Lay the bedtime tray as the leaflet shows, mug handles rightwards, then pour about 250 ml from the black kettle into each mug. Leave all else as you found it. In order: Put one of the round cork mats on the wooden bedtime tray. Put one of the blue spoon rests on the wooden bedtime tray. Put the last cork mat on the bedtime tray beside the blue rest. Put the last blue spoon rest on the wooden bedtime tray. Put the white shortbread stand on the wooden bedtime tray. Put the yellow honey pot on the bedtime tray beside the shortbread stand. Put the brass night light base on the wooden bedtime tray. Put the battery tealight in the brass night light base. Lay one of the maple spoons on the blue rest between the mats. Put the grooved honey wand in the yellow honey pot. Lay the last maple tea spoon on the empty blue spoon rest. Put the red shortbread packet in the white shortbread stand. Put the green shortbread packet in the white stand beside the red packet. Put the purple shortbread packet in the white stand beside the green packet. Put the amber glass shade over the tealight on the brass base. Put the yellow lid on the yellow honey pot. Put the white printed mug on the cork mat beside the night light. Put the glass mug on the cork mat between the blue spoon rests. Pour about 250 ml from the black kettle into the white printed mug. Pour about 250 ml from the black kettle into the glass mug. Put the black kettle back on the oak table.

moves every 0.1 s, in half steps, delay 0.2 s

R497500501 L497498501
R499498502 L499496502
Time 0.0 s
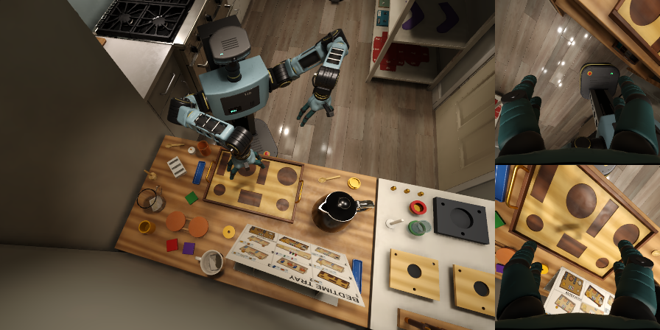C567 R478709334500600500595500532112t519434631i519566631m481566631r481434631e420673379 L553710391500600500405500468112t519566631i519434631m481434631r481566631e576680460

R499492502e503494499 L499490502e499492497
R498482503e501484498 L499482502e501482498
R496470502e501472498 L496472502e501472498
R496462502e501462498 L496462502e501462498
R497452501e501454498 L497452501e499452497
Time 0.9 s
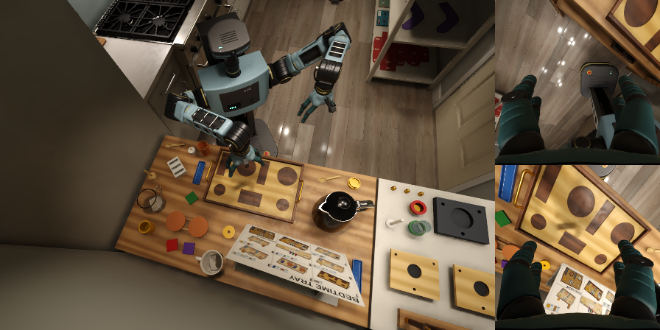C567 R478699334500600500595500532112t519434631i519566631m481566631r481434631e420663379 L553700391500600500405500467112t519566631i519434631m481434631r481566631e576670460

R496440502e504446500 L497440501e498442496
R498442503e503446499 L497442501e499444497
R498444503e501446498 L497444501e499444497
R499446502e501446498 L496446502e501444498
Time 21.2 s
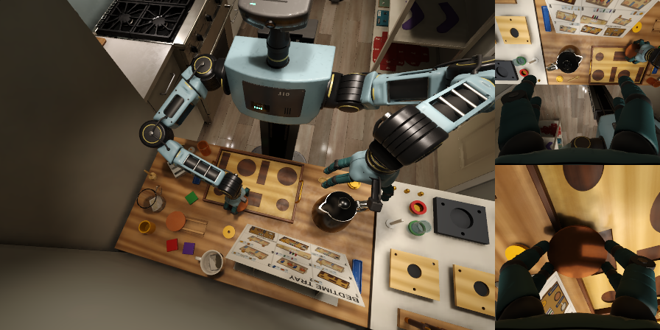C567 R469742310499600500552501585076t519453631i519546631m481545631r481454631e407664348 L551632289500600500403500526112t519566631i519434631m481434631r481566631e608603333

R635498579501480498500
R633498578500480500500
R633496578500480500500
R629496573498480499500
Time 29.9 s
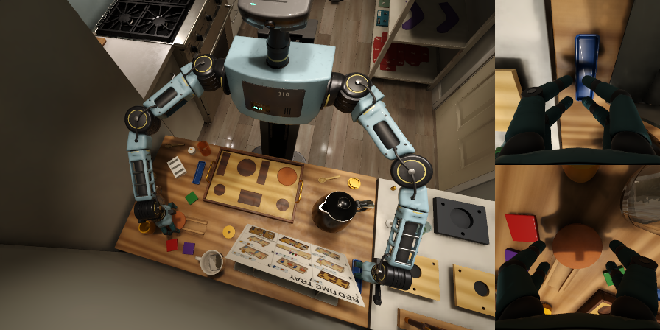C567 R394745290500600500475500597090t519447631i519553631m481554631r481447631e395657360 L587746238500600500403500523012t519514631i519485631m481485631r481515631e597656306

R505528503 L505530508501500498500
R505536503 L505538508
R503534502t500506500i500495500m500495500r500505500 L501538506t500495500i500505500m500505500r500495500
R501524503i500490500m500490500r500510500 L501526503
R501514503t500506500i500496500 L501516503t500494500i500505500m500505500r500494500
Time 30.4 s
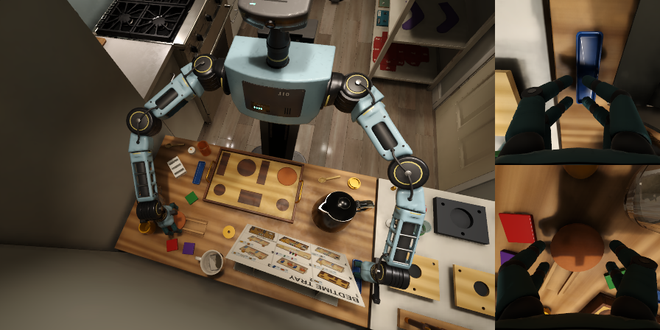C567 R395749290500600500475500597090t519447631i519553631m481553631r481447631e397660359 L588751239500600500403500523012t519514631i519486631m481486631r481515631e595659305

Rt500505500i500496500m500496500r500504500 Lt500494500i500505500m500505500r500494500
Rt500502500i500499500r500501500 Lt500495500i500505500m500505500r500494500
Rt500506500i500489500m500491500r500509500 Lt500500499i500501500m500503500
Rt500512501i500481500m500482500r500518500 Lt500495497i500507496m500507496r500493496
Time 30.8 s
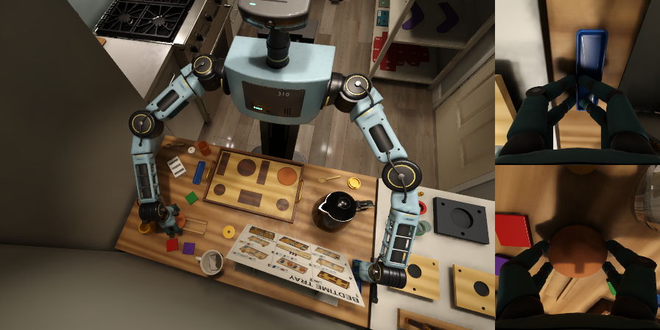C567 R395752290500600500475500597079t519453631i519548631m481547631r481453631e397660358 L588754239500600500403500523001t519508631i519491631m481491631r481509631e594661305

Rt500515500i500477499m500477499r500523499 Lt500490494i500515492m500514492r500486492
Lt500486493i500520489m500519489r500481489
Lt500487494i500518490r500482490
Lm500518491
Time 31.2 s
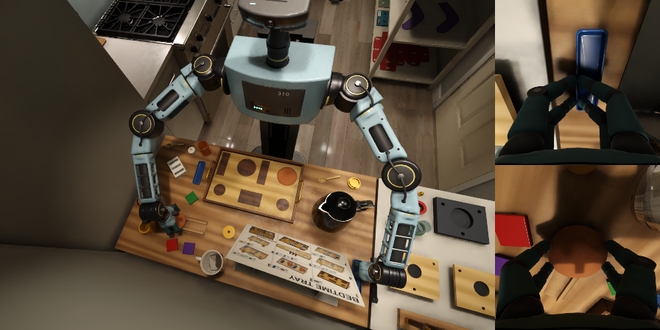C567 R395752290500600500475500597075t519455631i519546631m481546631r481455631e397660358 L588754239500600500403500523000t519506630i519492631m481493630r481506631e593661305

Rr500521499 L500486504t500486493i500521488m500521488r500479488
L500462504i500522488m500522488
L498430503r500479487e527446505
L499398502i500522487
L499372502
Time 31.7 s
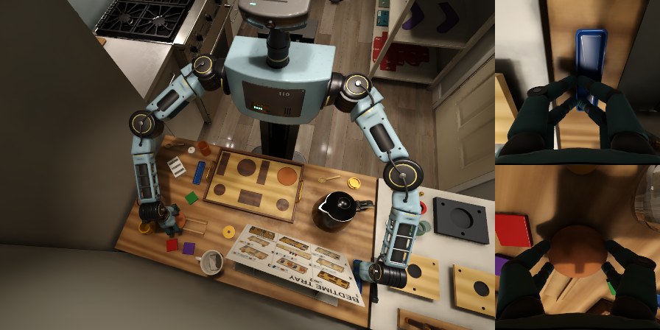C567 R395752290500600500475500597075t519455631i519546631m481546631r481455631e397660358 L588751239501600500403501523000t519506630i519493630m481493630r481506631e596657306

L500354504
L500344504
L500340504
L497340505
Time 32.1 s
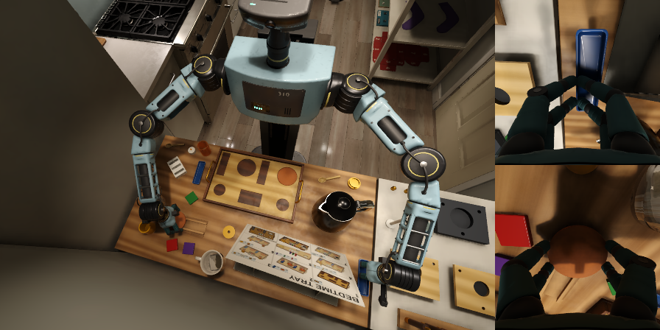C567 R395752290500600500475500597075t519455631i519546631m481546631r481455631e397661358 L588731239501600500403501523000t519506630i519493630m481493630r481506630e604644309

L493340507
L483352520502508501500e513446520
L467370538502524501500
L447402559502546501500
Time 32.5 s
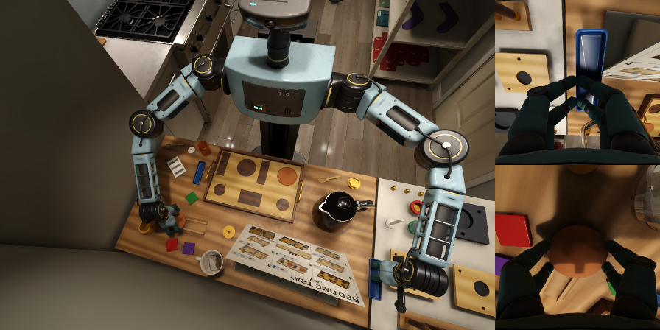C567 R395752290500600500475500597075t519455631i519546631m481546631r481455631e397661358 L587708239500600500403501523000t519506630i519493630m481493630r481506630e607637312

L431434577501568498500
L418462591501584498500
L410480600503592499500
L403492607502594501500
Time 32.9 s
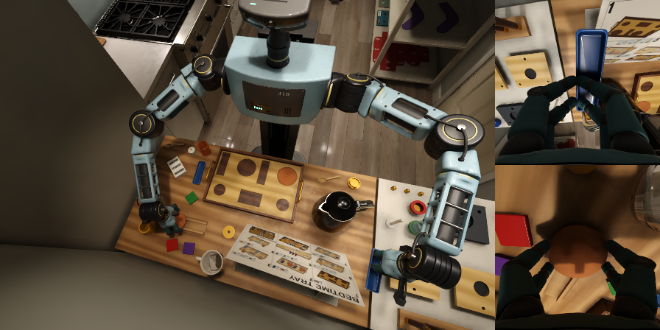C567 R395752290500600500475500597075t519455631i519546631m481546631r481455631e397661358 L580691246500600499410500543000t519506630i519493630m481493630r481506630e612631317

L399496609502594501500e508496510
L398498611502594501500e500488504
L398500611504596500500
L400500612504596500500
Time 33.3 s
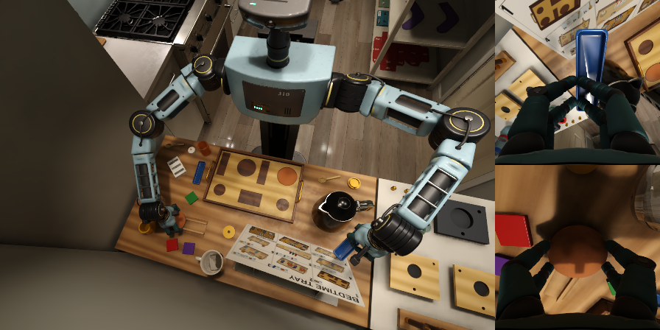C567 R395752290500600500475500597075t519455631i519546631m481546631r481455631e397661358 L565688262501600499443501582000t519506630i519493630m481493630r481506630e615631321

L400500612504596500500
L400500612503596502500
L398500611503596502500
L398500611502596501500e445472464
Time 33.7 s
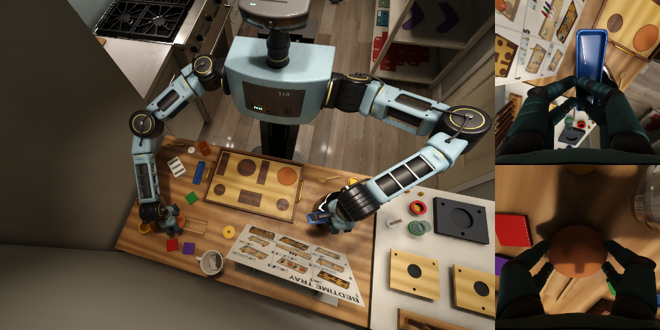C567 R395752290500600500475500597075t519455631i519546631m481545631r481455631e397661358 L546688282501600499500501600000t519506630i519493630m481493630r481506630e612628319

L400500612502594501500e433468461
L400500612502596501500e420468458
L400500612503596502500e411472457
L400500612503596502500e397474457
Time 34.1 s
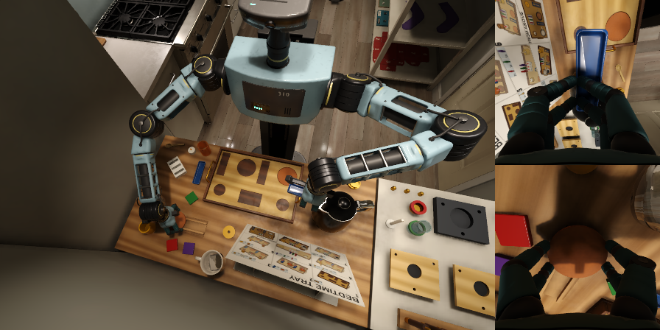C567 R395752290500600500475500597075t519455631i519546631m481545631r481455631e397661358 L530689300501600499551500586000t519506630i519493630m481493630r481506630e602623313

L400500612504596500500e386478460
L398500611503594502500e376482465
L398500611503596502500
L403506607503596502500
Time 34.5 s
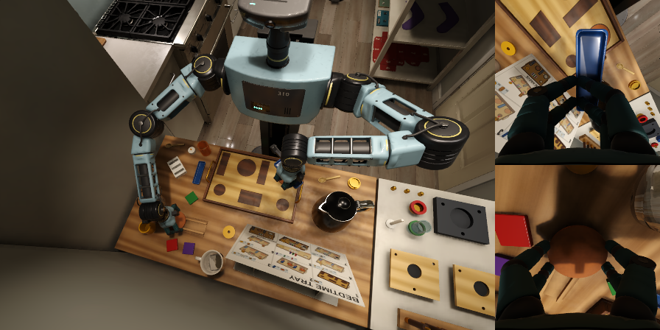C567 R395752290500600500475500597075t519455631i519546631m481545631r481455631e397661358 L513689317501600499588499548000t519506630i519493630m481493630r481506630e584619306

L412516601503596502500
L423540591503584502500
L434570577502564501500e386532498
L451602557502540501500e401542500
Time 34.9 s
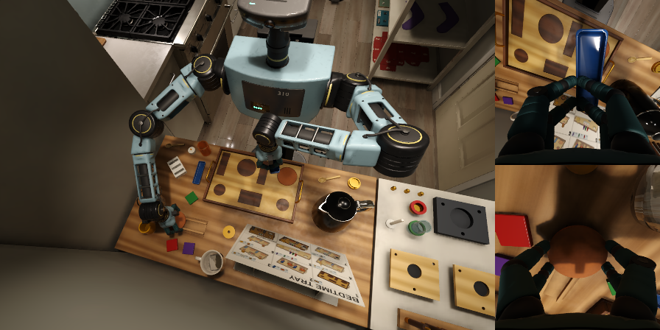C567 R395752290500600500475500597075t519455631i519546631m481545631r481455631e397661358 L498690333501600499600499497000t519506630i519493630m481493630r481506630e563619303

L471630536e421554498
L486646519
L498654511501504503500
L501650506
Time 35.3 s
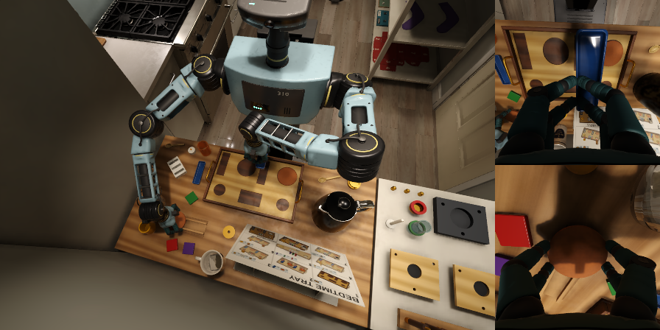C567 R395752291500600500475500597075t519455631i519546631m481545631r481455631e397661358 L490707342502600500597498475000t519506630i519493630m481493630r481506630e548627303

L504642505501502503500
L502622504
L502596504
L501572503
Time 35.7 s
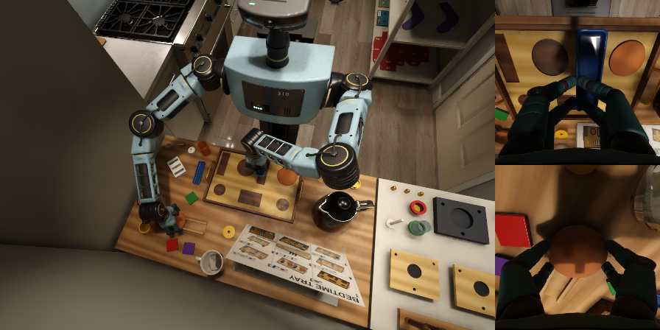C567 R395752291500600500475500597075t519455631i519546631m481545631r481455631e397661358 L490731342501600500596499474000t519506630i519493630m481493630r481506630e541639303

L502556504
L501540503
L502522501m500522487r500479488
L502508501
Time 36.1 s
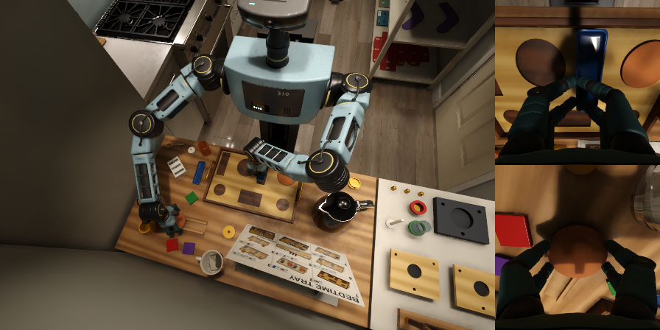C567 R395752291500600500475500597075t519455631i519546631m481545631r481455631e397661358 L490744342501600500596499473000t519506630i519493630m481493630r481506630e538646303

hold
hold
hold
hold
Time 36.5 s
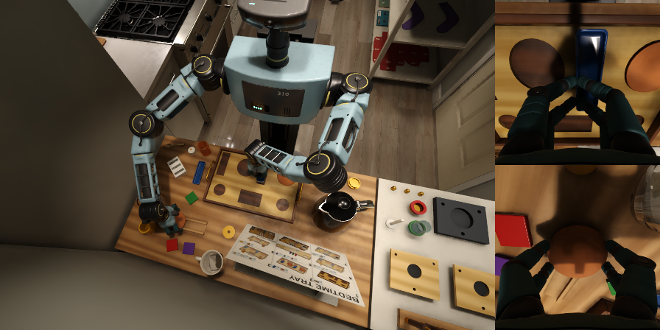C567 R395752291500600500475500597075t519455631i519546631m481545631r481455631e397661358 L490746342500600500596500473000t519506630i519493630m481493630r481506630e538647303

hold
L503500499
hold
hold
L503500502
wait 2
L502500501
L501506498
L502516497
L502524497
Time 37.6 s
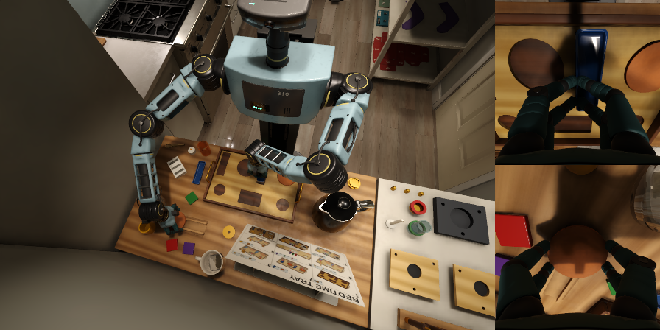C567 R395752291500600500475500597075t519455631i519546631m481545631r481455631e397661358 L490746342500600500596500473000t519506630i519493630m481493630r481506630e538647303

L504524498
L503522499
L503518499
Rt499513500i501478499m501479499r501521499 L500514500
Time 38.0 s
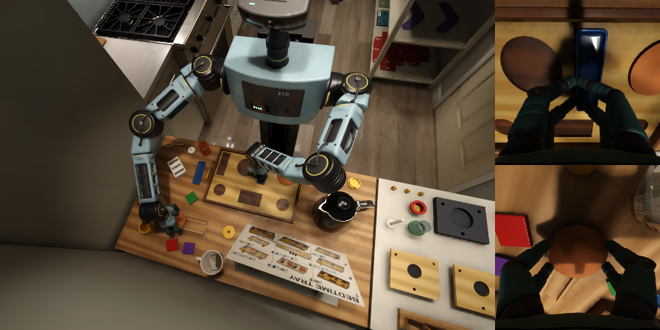C567 R395752291500600500475500597075t519455631i519546631m481545631r481455631e397661358 L490750342501600500596500473000t519506630i519493630m481493630r481506630e538649304

L496508502
Lt500493497i500512494m500512494r500489495
L496506502t500499500i500501500m500499500r500500501
R502500501500498500500i501478499m501478499r501521499 L497504501t500502500i500498500m500497500r500502500
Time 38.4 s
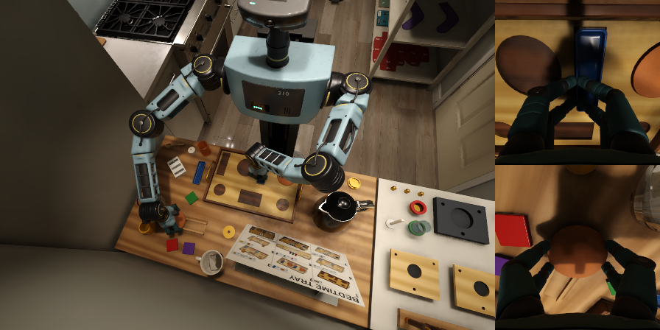C567 R395752291500600500475500597075t519455631i519546631m481546631r481455631e397661358 L490751342500600499596499474000t519506630i519493630m481493630r481506630e537650304

L499502502t500504499i500496499m500496500r500504500
L499502502t500506499i500495499m500494500r500506500
Lt500507500i500495500m500495500r500507501
Lt500504501i500497501m500497501r500508502
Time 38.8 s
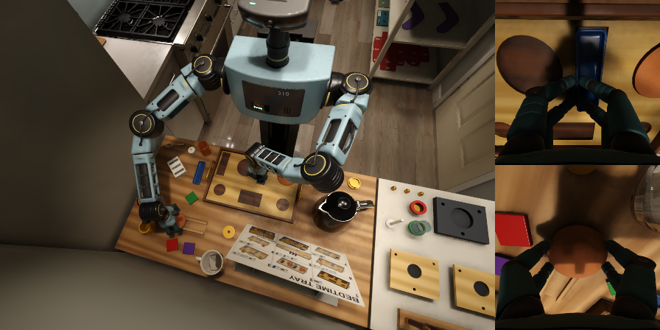C567 R395752291500600500474500597075t519455631i519546631m481546631r481455631e397661358 L489751342500600499596499473004t519509630i519489630m481490630r481508629e537650304

Lr500508503
Lr500508503
Lr500508503
Lt500499500i500501500m500501500r500505502
L506500501502498501500t500496499i500506498m500506498r500498500
L509498501502494501500t500495498i500508497m500508497r500495499
Lt500494498i500509497m500509497r500493498
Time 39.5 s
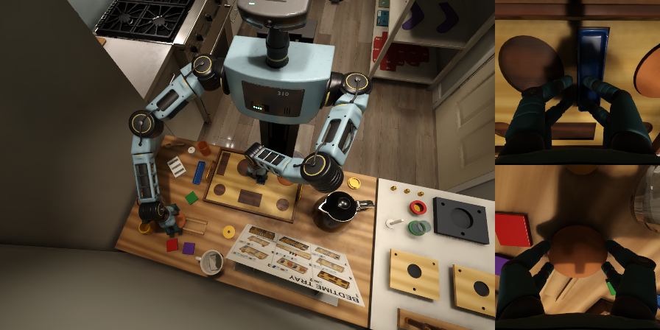C567 R395752291500600500474500597075t519455631i519546631m481546631r481455631e397661358 L489751342500600500596500473012t519514631i519486631m481486631r481512630e537650304

Li500507497m500507497r500494497
Lt500497499i500505498m500506498r500495498
L502498501r500495498
Li500504499
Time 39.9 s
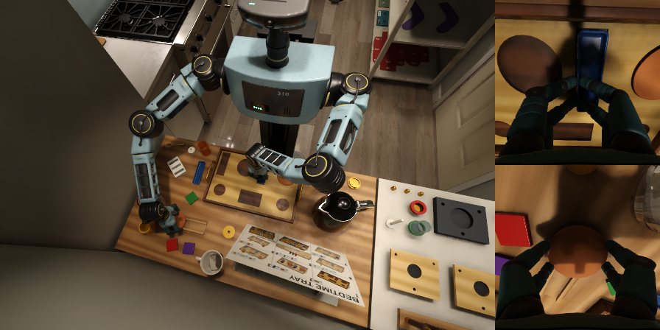C567 R395752291500600500474500597075t519455631i519546631m481546631r481455631e397661358 L490751342500600500597500476000t519509629i519493629m481492629r481508629e538650304

hold
L504498500499502502500
L506498501499504502500
L506500501500504500500
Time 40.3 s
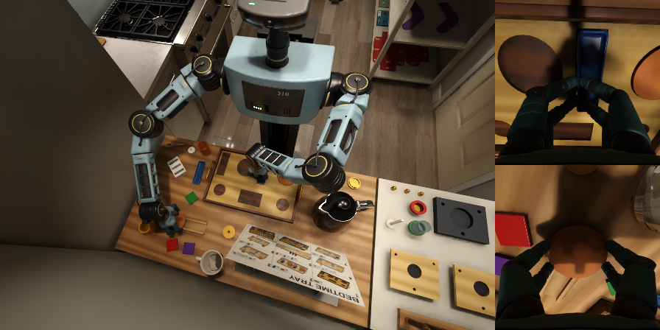C567 R395752291500600500474500597075t519455631i519546631m481546631r481455631e397661358 L490751342500600501597500476000t519509629i519493629m481493629r481508629e538650304

L508500503i500503499m500504499r500496499
L506500501500502500500t500499500i500501500m500501500r500499500
R502500501 L506500501t500502500i500499500m500499500r500501500
Li500499500m500499500r500502500
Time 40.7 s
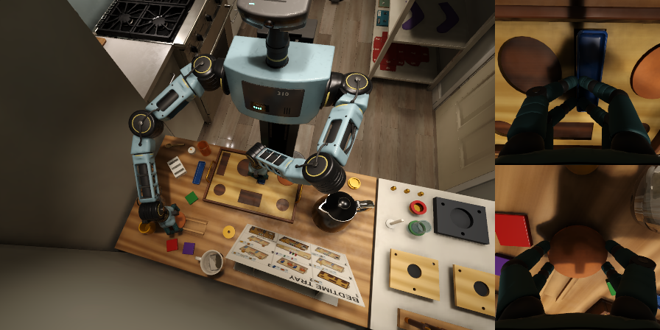C567 R395752291500600500474500597075t519455631i519546631m481546631r481455631e397661358 L490751342500600500597500474000t519508629i519492629m481492630r481508629e538650304

hold
Lm500500499r500501500
Li500501499m500501499
hold
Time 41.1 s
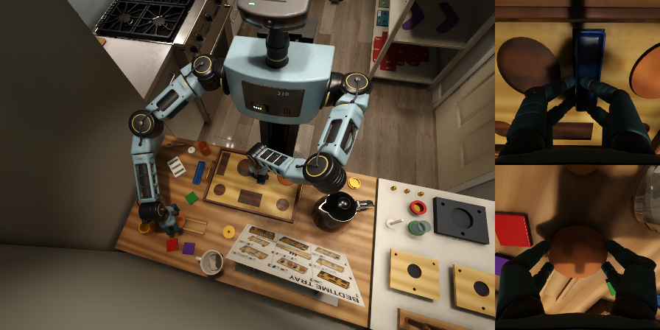C567 R395752291500600500474500597075t519455631i519546631m481546631r481455631e397661358 L491751342499600500596501474004t519510629i519490630m481490630r481510629e538650303

L503498502i500502499m500502499
Li500502499
Lm500502499
Li500502499
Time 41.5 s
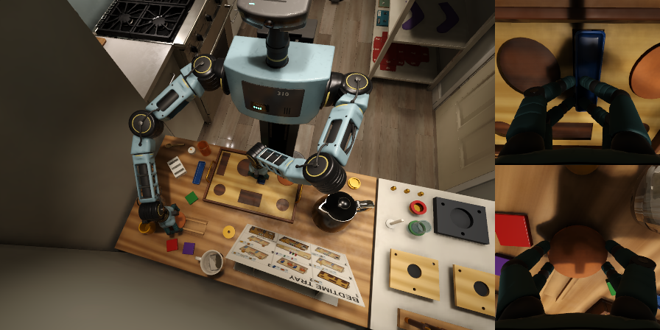C567 R395752291500600500474500597075t519455631i519546631m481546631r481455631e397661358 L491750342499600500596501474004t519510629i519490630m481490630r481510629e538650303

Li500502499m500502499
hold
Li500503499m500502499
L500498500t500502502i500499501m500500501r500501501
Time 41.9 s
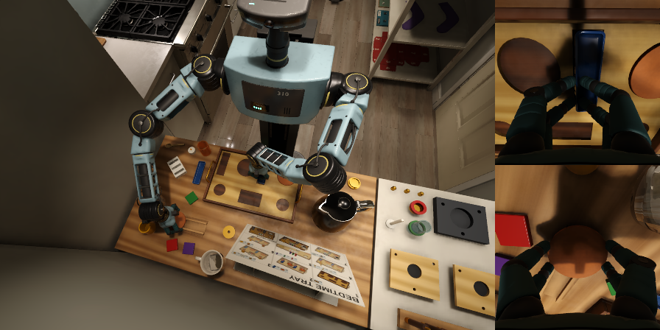C567 R395752291500600500474500597075t519455631i519546631m481546631r481455631e397661358 L491750342499600500596501474004t519510629i519491629m481490629r481510629e539650303

L497496501498498499500t500499500i500504499m500504499r500496499
L496496500t500498499m500505498r500495498
L497496501t500497499i500506498m500506498r500494498
Lt500497499i500505498m500505498r500495498
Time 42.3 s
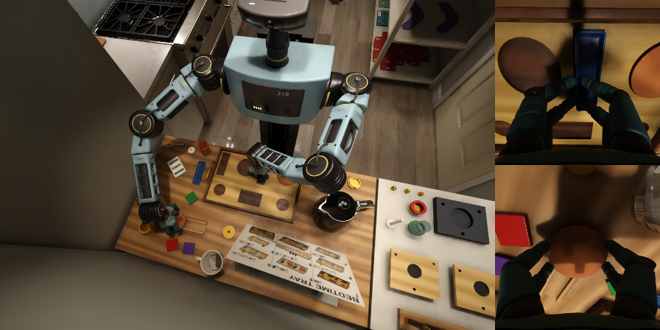C567 R395752291500600500474500597075t519455631i519546631m481546631r481455631e397661358 L490750342500600500597500474002t519510630i519492629m481492629r481508629e538649304

hold
Lt500499502i500499503m500500503r500500503
hold
Lt500498502i500500503m500501502r500499502
Lt500496500i500502501m500503500r500497500
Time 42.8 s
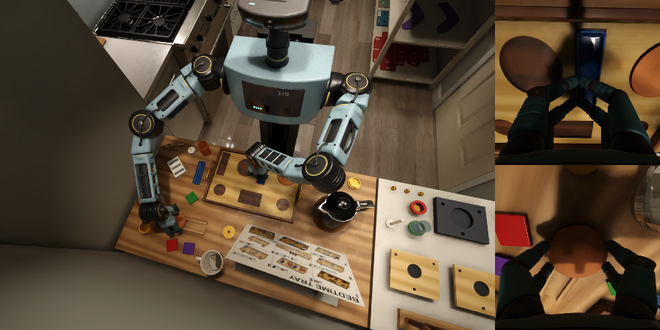C567 R395752291500600500474500597075t519455631i519546631m481546631r481455631e397661358 L490750342500600500597500474000t519509631i519494630m481493631r481508631e538649304

Lt500496499i500504498m500506498r500495498
Lt500493496i500510495m500511495r500489495
Lt500496498i500506497m500507497r500493497
L501500503500502500500i500506498
hold
L501500506t500497499i500505498r500494498
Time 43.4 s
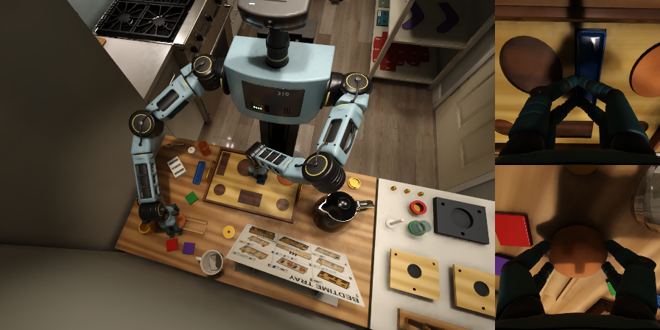C567 R395752291500600500474500597075t519455631i519546631m481546631r481455631e397661358 L490750342500600500597500474000t519506631i519494631m481494631r481506631e538649304

Lt500498499i500504498m500504498r500496498
Lt500502499i500498499m500499499r500501499
Lt500507500i500492500m500493500r500507500
Lt500508500i500491500m500491500r500508500
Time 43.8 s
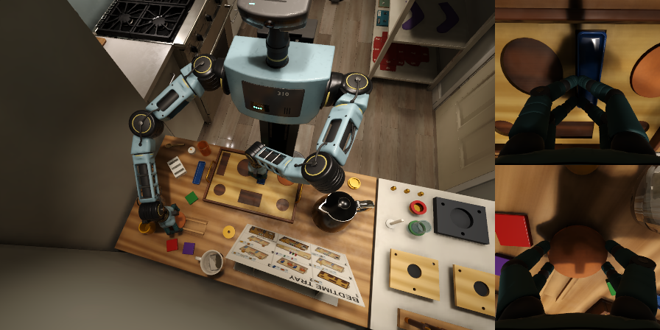C567 R395752291500600500474500597075t519455631i519546631m481546631r481455631e397661358 L490750342500600500596500474000t519507631i519494631m481494631r481507631e537649304

hold
hold
hold
Lt500499500i500501500m500500499
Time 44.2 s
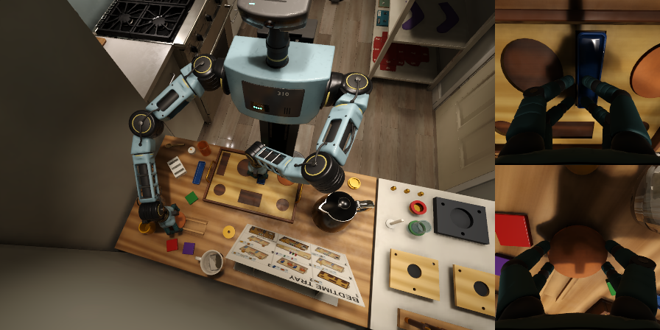C567 R395752291500600500474500597075t519455631i519546631m481546631r481455631e397661358 L490750343500600500596500474012t519514631i519487631m481487631r481513631e537650304

Li500501500m500501500
L502498501
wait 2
R505482503 L502478501
R513466506 L502460501
R540456511 L502448501
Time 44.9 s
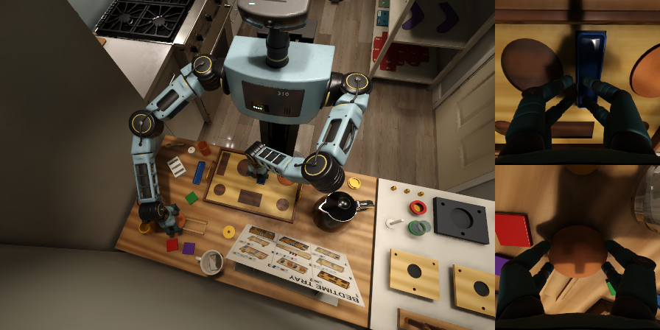C567 R395752291500600500474500597075t519455631i519546631m481546631r481455631e397661358 L490750343500600500596500474012t519514631i519486631m481486631r481515631e537649304

R572458521 L502452501
R601464530 L503466502
R617472532
R617476532
